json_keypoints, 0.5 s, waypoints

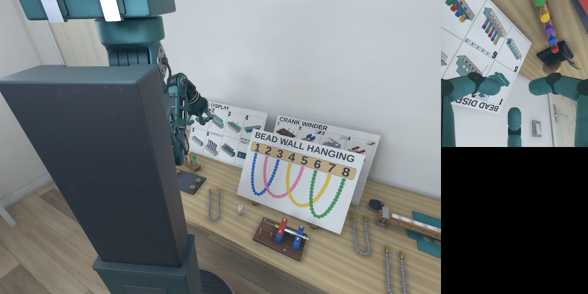R 496 -23 273, 54 17 -83, 4 97 22, 41, tips 0 -29 137, 25 14 136, -25 15 137. Base. Camera -426 -240 738, 83 10 -56, 10 -99 -3
{"arm": {"points": [431.6, -42.9, 372.3, 494.9, -52.5, 266.3, 497.2, 6.8, 279.8], "thumb": [0.0, -28.5, 136.7], "index": [24.8, 14.3, 136.5], "middle": [-25.1, 14.5, 136.6]}, "base": [0.0, 0.0, 0.000]}

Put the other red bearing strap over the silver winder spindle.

{"arm": {"points": [459.1, 85.9, 303.7, 498.4, 85.4, 186.4, 488.2, 143.9, 198.3], "thumb": [0.0, -28.6, 136.8], "index": [24.1, 13.7, 136.3], "middle": [-25.3, 14.4, 136.5]}}
